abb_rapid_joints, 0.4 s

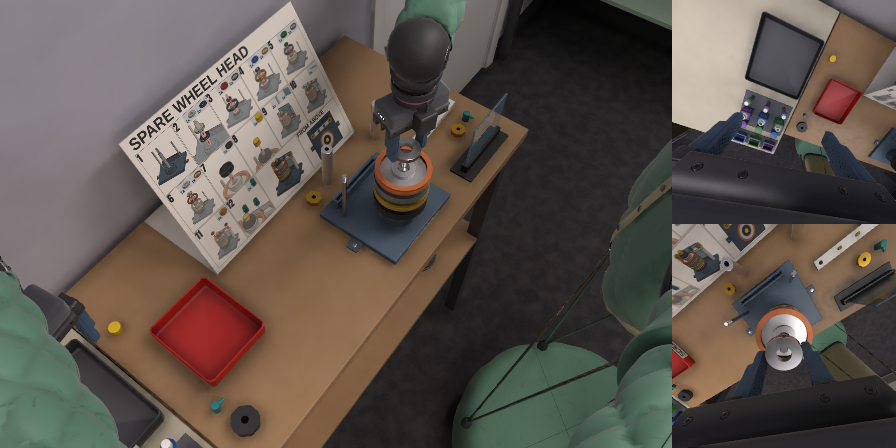R joints 93 31 -98 130 -93 83 129, 524 8 1070, 0 0 -100, -50 -87 0, 48. L joints -30 117 20 101 111 -73 19, 708 594 1186, 0 0 -100, 0 -100 0, 110. Torso joints 777. Camera 298 659 1903, 26 -47 -84, -88 -47 -1
T_ROB_R: MoveAbsJ [92.5,31.3,-98.2,129.8,-93.0,83.1,128.6], vmax, fine, tool0;
T_ROB_R: g_MoveTo 47.8;
T_ROB_L: MoveAbsJ [-30.3,117.2,19.8,100.8,111.0,-73.1,19.5], vmax, fine, tool0;
T_ROB_L: g_MoveTo 110.0;
Set_torso [776.9];

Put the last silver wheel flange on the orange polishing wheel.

T_ROB_R: MoveAbsJ [90.3,31.2,-99.8,129.4,-96.2,82.0,128.6], vmax, fine, tool0;
T_ROB_R: g_MoveTo 37.9;
